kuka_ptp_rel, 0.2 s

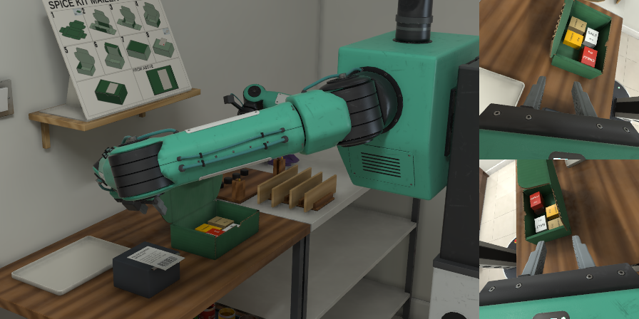R joints 43 35 -34 74 96 -91 -61, 646 -228 995, -12 74 -66, 97 -4 -22, 44. L joints 73 50 -94 90 119 -47 -57, 618 177 969, 4 -68 -73, -98 -17 11, 44. Torso joints 756. Base. Camera -469 1473 1652, 51 -80 -31, -84 -54 1

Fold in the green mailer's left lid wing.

R: PTP_REL {A1 -0.46, A2 -0.47, A3 -0.88, A4 0.55, A5 -3.26, A6 2.27, A7 -4.94}
L: PTP_REL {A1 -1.16, A2 -4.14, A3 3.14, A4 -7.68, A5 3.86, A6 -6.79, A7 -9.90}
